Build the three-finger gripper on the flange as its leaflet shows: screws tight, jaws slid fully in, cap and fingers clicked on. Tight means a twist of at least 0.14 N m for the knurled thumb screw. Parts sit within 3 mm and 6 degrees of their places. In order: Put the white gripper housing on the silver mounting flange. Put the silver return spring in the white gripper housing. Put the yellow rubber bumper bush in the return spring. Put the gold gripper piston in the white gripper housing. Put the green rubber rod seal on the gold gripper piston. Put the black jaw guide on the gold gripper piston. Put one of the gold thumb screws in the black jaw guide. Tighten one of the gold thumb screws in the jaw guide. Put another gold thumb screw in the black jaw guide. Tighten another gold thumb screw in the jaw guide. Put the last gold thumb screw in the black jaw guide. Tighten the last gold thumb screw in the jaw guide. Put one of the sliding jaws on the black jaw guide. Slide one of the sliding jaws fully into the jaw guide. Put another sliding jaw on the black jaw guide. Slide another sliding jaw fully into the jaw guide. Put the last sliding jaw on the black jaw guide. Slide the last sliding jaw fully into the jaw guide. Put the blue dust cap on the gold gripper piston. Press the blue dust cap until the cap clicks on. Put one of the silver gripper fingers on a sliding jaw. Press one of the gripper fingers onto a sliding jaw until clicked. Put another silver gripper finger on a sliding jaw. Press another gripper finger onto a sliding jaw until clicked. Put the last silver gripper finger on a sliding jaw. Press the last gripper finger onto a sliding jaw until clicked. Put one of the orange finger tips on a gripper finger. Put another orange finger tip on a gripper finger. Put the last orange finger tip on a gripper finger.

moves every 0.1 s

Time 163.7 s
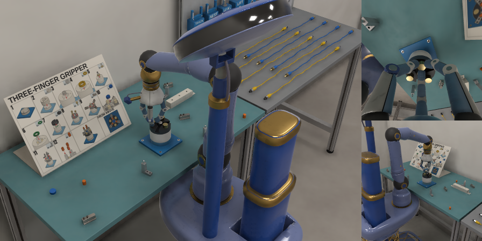C537 R478765597500600501521499598015t500485647i513507647m486507647e535683543

R500500500500557500500
R500501500500557500500
R500501500500557500500
R500501500500556500500
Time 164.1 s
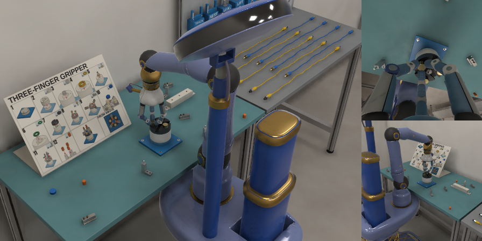C537 R478765597500600500587500549015t500485646i513508647m486507647e534683541

R500501500500556500500
R500500500500556500500
R500500500500552500500
R500501500500533500500
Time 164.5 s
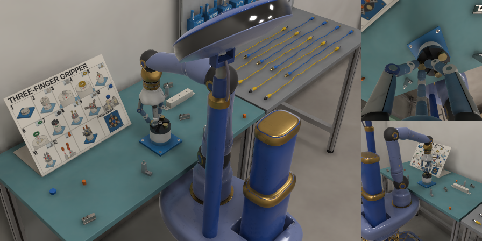C537 R478765597499600500595501470015t500485646i513508647m486507647e533684539

hold
hold
hold
R500500500t500502499i497499499m502498499
R500499500500496499500t500499500i499500500m501500500
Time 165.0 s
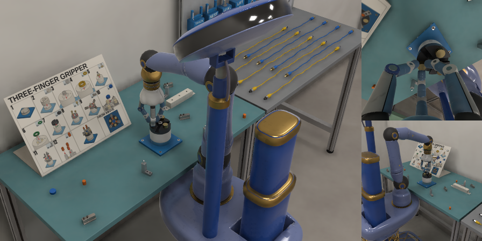C537 R478765597499600500591501460015t500485646i513508647m486507647e532684539

R499498500500477499500i501501500m499500500
R499498500500456499500t500499500i502501500m499501500
R500498500500446499500t500498500m498501500
R500499500500445499500
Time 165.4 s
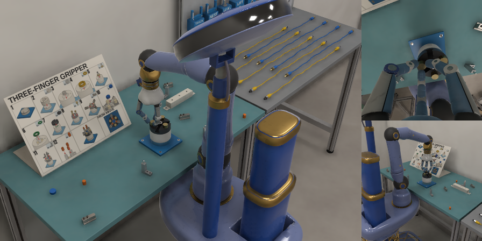C537 R478764597501600501599499513019t500483647i515509647m485508647e533684541

R500500500499445499500i501501500
R500500500499445499500
R500500500499445499500i501500500
R500500500499445499500m500501499
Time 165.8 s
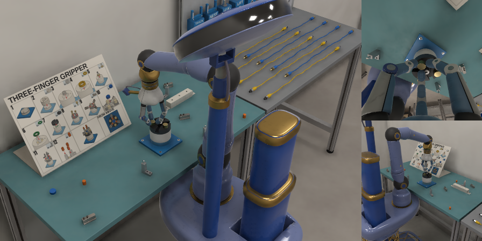C537 R478764597503600502557497582021t500482647i516510647m483509647e535683543

R500500500499446499500
R500500500498446498500
R500500500498445498500
R499500501498445499500
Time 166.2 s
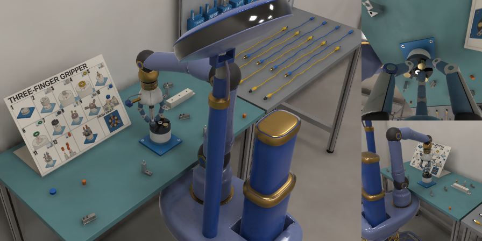C537 R478764597504600502479499598021t500482647i516509647m484510646e535683544

R500500500498445499500
R500500500498445498500
R500500500498445498500
R500500500497445498500
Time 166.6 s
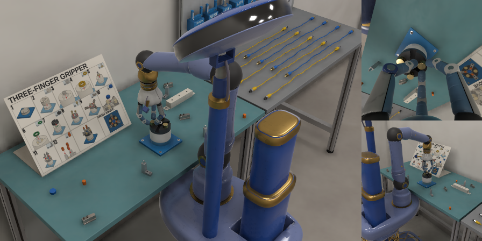C537 R478764597505600503414502551021t500482647i516509647m484510646e536683546

R500500500497445498500
R499500500497445498500
R499500500497446498500
R500500500496445498500
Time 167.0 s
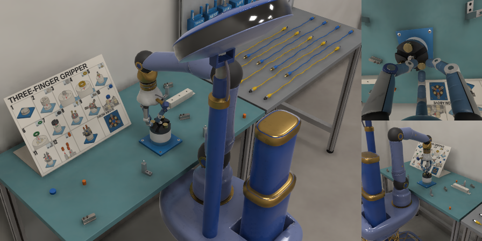C537 R477764597506600503404506471021t500482647i516509647m484510646e537683547

R500500500496445498500
R500500500496445498500
R500500500496445498500
R500500500496445498500
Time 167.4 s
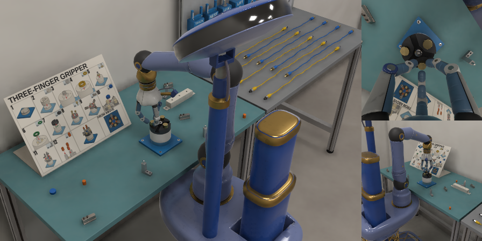C537 R477764597507600503457505410021t500482647i516509647m484510646e537683549

R500500500496445498500
R500500500495445498500
R500500500495446498500
R500500500496450498500t500503500i496498500m502499500
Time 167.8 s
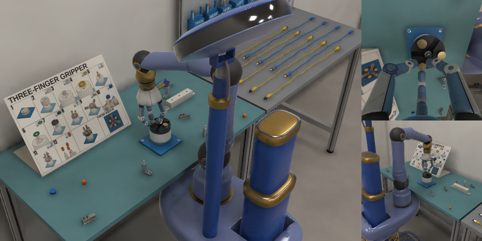C537 R477764597509600502537499407021t500482647i516509647m484510646e537683550

R500502500497468499500t500505500i495497500m504498500
R500503500499488500500t500505500i495497499
R500502500t500501500i499500499m504497500
R500501499501504500500t500502498i495497497m503498498
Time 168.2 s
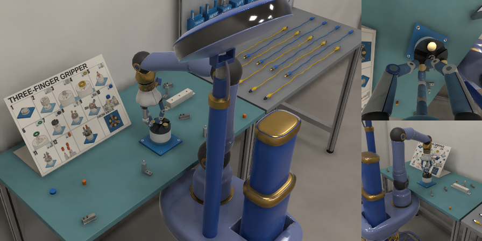C537 R477765597509600503562497422016t500485647i514508648m486508647e537683551

R500501500502523500500t500505497i492495496m505497497
R500501500504544501500
R500500500505554502500i492497497
R500500500506555502500
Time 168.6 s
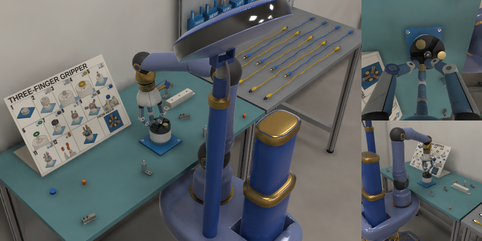C537 R477765597509600503513502401015t500485646i514507647m487508646e537683550

R500500500506554501500
R500500500505554501500
R499500500505555501500
R499500500506556501500
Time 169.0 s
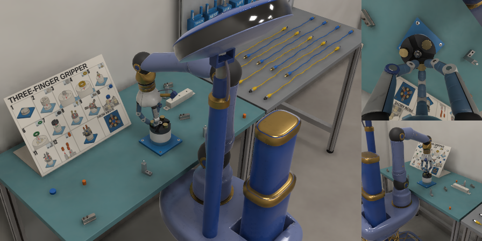C537 R478765597509600503436508423015t500485647i514507647m487508646e536683549

R499500500506555501500
R500500500506555502500
R500500501506554502500
R500500501505554502500
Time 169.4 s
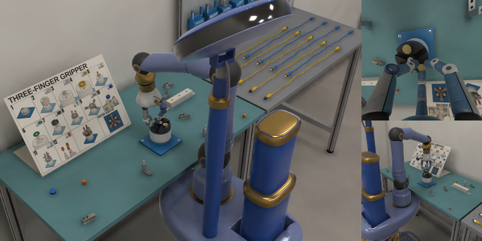C537 R478765597509599504401509495015t500485647i514506647m487508646e536683548

R499500501505555501500i493499497m503496498
R500500500506555501500
R500500500506555501500
R500500501506555502500
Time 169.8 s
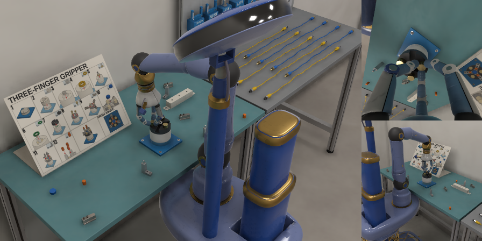C537 R477765596510599504429504571015t500485647i513507646m486507646e535683548

R500500501506555502500
R500500500506555502500
R500500501505555501500
R500500501505554501500e495500496
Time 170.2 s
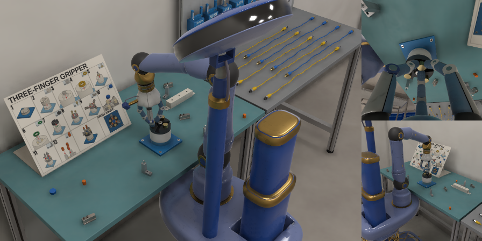C537 R477765597510599503504496600015t500485646i513507646m485507646e534683547

R500500500506554501500i495498498m506497497
R501500500506555502500
R501500500506555502500
R500500500506555501500
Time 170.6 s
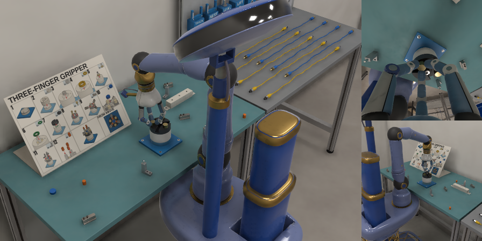C537 R477765597510599503576490564015t500485646i513507647m486508646e532683545

R500500500506555501500
R500500500505555501500
R501500500505555501500
R500500500505551501500
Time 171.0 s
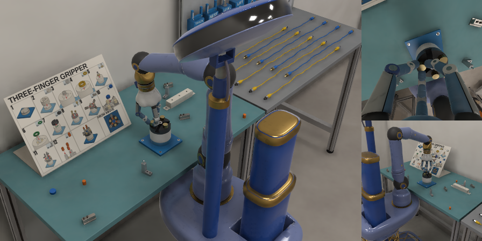C537 R477765597510599502599490487015t500486646i513508647m486508646e532683545

R500500500504532501500
hold
Rt500504499i494497498m503496498
Rt500503499i495498498
Ri496498499m502497499
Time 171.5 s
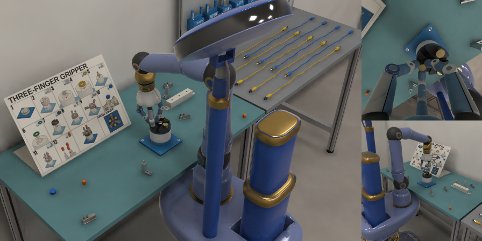C537 R477765597509600503591493460015t500486646i514508647m486508646e531683544

R500499500t500501499i499499499m501499499
R500498500500496500500t500499500i500500499m500501500
R500497500498478499500t500499500i501501500m499501500
R500497500495457499500t500498500i502501500m499501500
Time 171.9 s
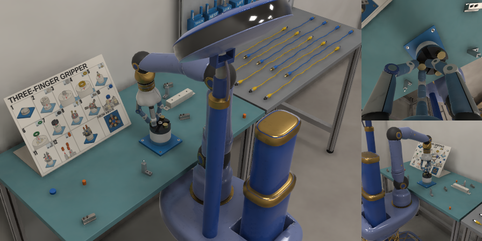C537 R477764597510599503598491482018t500484647i515509647m485509646e532683544

R500499500494447498500
R500500500495446498500
R500500500495446499500t500499500
R500500500494445499500i500500499
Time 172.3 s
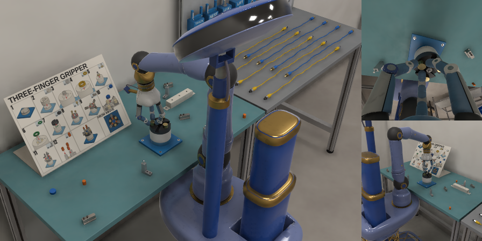C537 R477764597510599503580490560020t500483646i516509647m485510646e533683545

R500500501494445499500t500499500
R500500501494445498500m499500500
R500500500494445498500
R500500500494445499500
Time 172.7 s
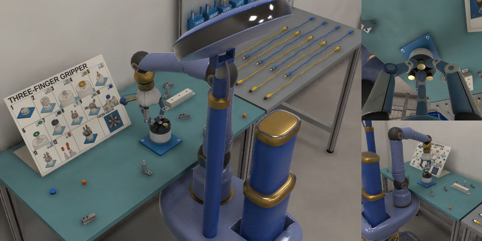C537 R477764597511599503509496599021t500482646i516509646m484510646e533683546

R500499500495445499500
R500499500495446499500
R500500500494446498500
R500500500494445498500
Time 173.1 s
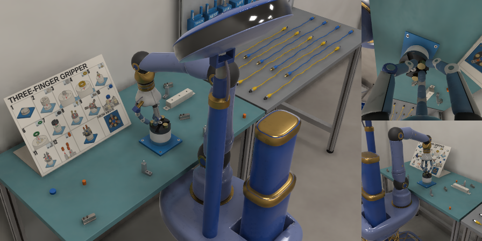C537 R477764597510599504434504575021t500482646i516509646m484510646e534683547

R500500500494446499500
R500500500494445499500
R500500500495445498500
R500500500495446498500
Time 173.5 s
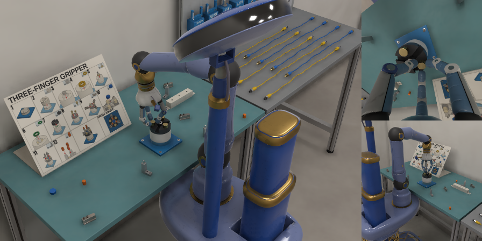C537 R477764597509599504400509501021t500482646i516509646m484510646e535683548

R500500500494446499500
R501500500494445499500
R500500500495445499500
R500499500495445498500
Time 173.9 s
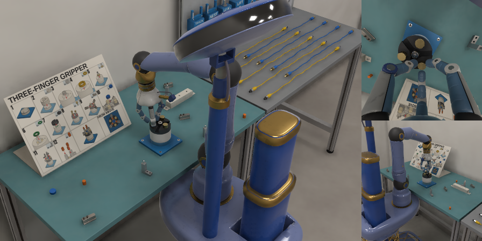C537 R477764597509600504432508427021t500482646i516509646m484510646e536683548

R500500500495445498500
R500500500495446499500
R500500500494446499500
R500500500494446498500
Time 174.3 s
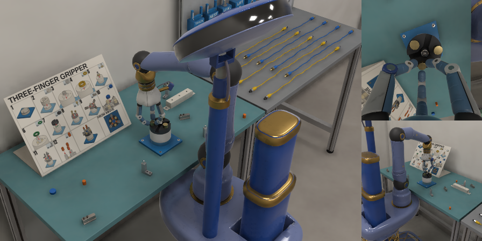C537 R477764597509600503507502400021t500482646i516509646m484510646e536683550

R500500500495445498500
R501500500495449499500t500502500i498499500m502499500
R501501500497469500500t500505500i496498500m504498500
R500502500499489500500
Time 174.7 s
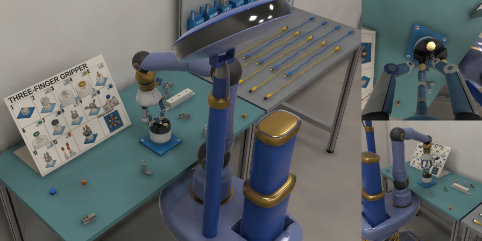C537 R478765597509600503562497421017t500484647i514508647m486509647e537683550

R500502500500498500500t500505500i496498500m504497500
R500501500500504500500t500502498i497498498m503498498
R500501500502523501500t500504498i494496497m505497497
R500501500505544501500
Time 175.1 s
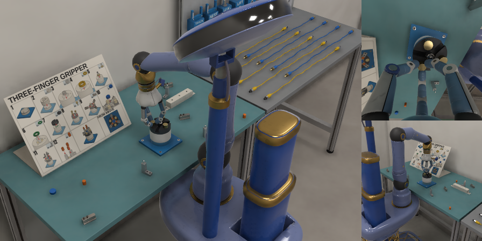C537 R477765597509600503542499409015t500485646i514507647m487509646e537683550

R500500500506553501500i494498497
R500500500505555501500
R500500500505555502500
R500500500506555502500
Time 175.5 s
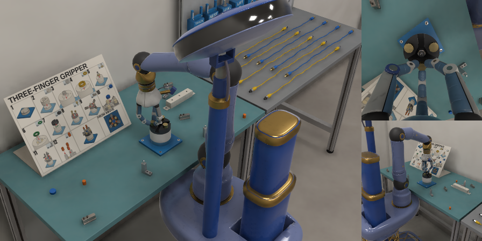C537 R478765597508600503463506408015t500485647i514507646m487508646e536683549

R500500500506555501500
R499500500505555501500
R499500500505555501500
R499500500506555501500i494499498m503496499
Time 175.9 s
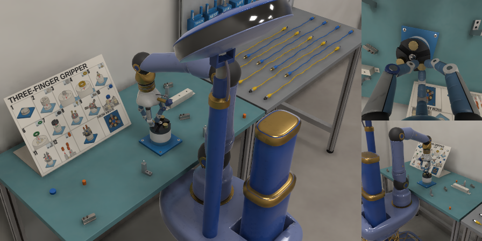C537 R478765597509599504407510465015t500485647i514506646m487508646e536683549

R500500501506555502500
R500500501506555502500
R500500500505555502500
R500500500505555501500
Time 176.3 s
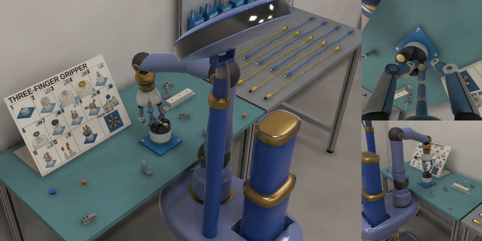C537 R478765597509599504411507546015t500484647i513507646m487508647e535683548

R500500500506554501500
R500500501506555501500
R500500501506555502500
R500501501505554502500
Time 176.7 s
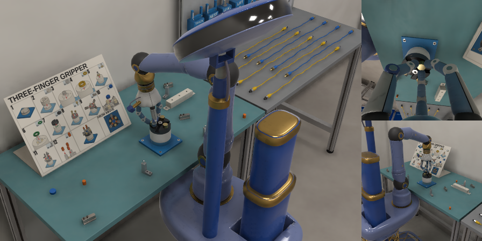C537 R477765597510599504473499596015t500484647i513507646m486507647e534683547

R500500500505555502500
R500500500506555501500
R500500500506554501500i496499499m505497497
R500500501506554501500
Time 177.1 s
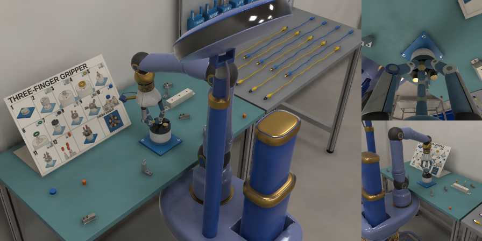C537 R477765597510599503552492585015t500485647i513508646m486508647e533683547

R500500501506555501500
R500500500506555502500
R500500500506555502500
R500500500505554501500
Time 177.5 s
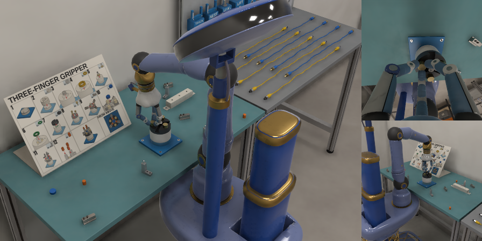C537 R477765597510599503598490518015t500485647i513508647m486508647e533683546

R500500500505555501500
R500500500506551501500
R500500500504532501500
R500500500501511500500t500504498i495497497
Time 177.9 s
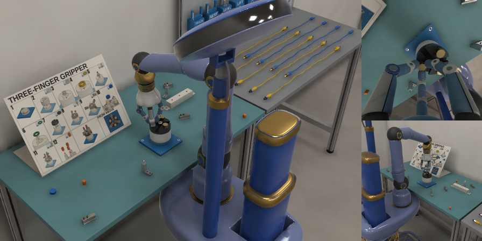C537 R477765597509600503591493460015t500486647i514508647m487508647e532683545

hold
hold
R500499500t500503499i496498498m503497498
R500498500500496500500t500501500i499499500m501499500
R500497500498477500500t500499500i501500500m499500500
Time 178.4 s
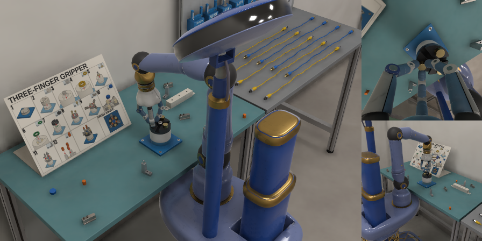C537 R477765597510599503591492460015t500485646i514508647m486508647e532683545

R500497500495457499500t500499500i501501500m499501500
R500498500494447498500t500498500i502501500m499501500
R500500501495446499500m499501500
R500500500495445499500
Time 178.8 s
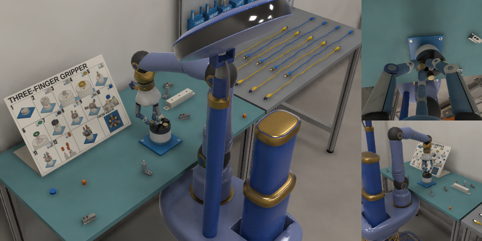C537 R477764597510599503594489533019t500483647i516509647m485509647e533683546

R501500500494445499500t500499500
R500500500494445498500
R500500500495446498500
R500499500495446499500
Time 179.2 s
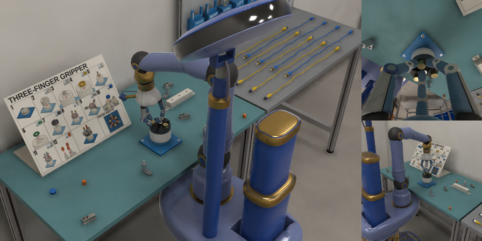C537 R477764597511599504539492592021t500482647i516509647m484509647e534683547

R500499500494445499500
R500500500494445498500
R500500500494446498500t500499500
R500500500494445499500
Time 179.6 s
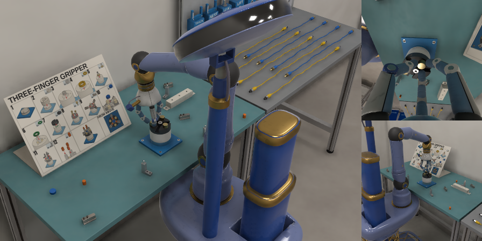C537 R477764597510599504459501591021t500482647i516509647m484509647e534683547

R500500500494445499500
R500500500495446498500
R500500500495446498500
R500500500494445499500
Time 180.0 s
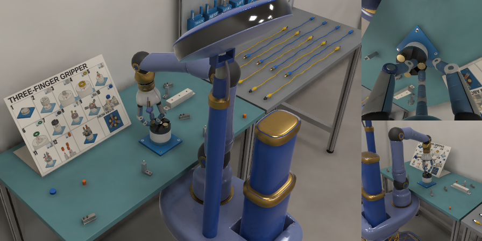C537 R477764597510599504406508532021t500481647i516509647m484509647e535683548

R500500500494445499500
R500500500495445498500
R500500500495445498500
R500500500494445498500
